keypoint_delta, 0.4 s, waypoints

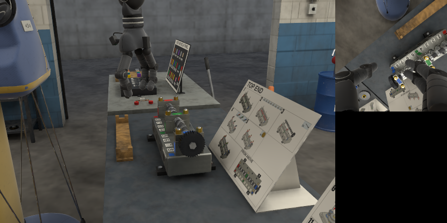R -95 219 895, 2 100 0, 51 -1 86, 70, tips 0 -47 175, 15 46 177, -15 45 176. Base. Camera 513, -1 31 95, 100 2 0

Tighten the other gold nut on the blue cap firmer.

R492493502499500504495501497t500500500i500500500m500499500 B500500500
